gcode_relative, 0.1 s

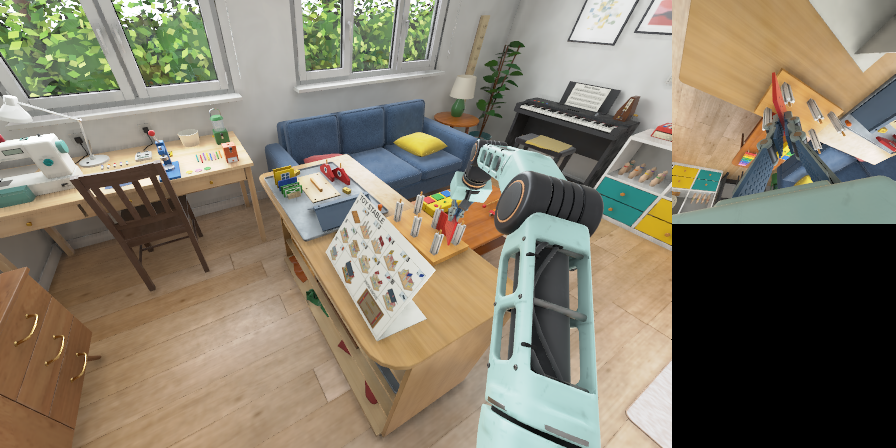R 791 -74 259, 34 0 -94, 0 100 0, 5. Base. Camera 4 155 810, 75 17 -63, 22 -97 0

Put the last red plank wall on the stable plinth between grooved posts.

G91 G1 X0.0 Y0.0 Z0.0 A0.0 B0.0 C0.0 S0.0
M100 (base) 3.5 -10.6 0.7
